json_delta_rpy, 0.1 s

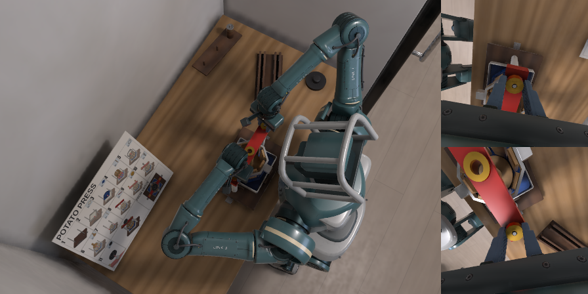R 283 -122 217, 0 0 -100, 96 -28 0, 27. L 287 87 218, 0 0 -100, 100 -2 0, 29. Base. Camera 97 436 1607, 19 -28 -94, -87 -50 -3

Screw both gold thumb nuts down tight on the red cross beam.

{"right": {"grip": 0.16}, "left": {"grip": 0.19}}
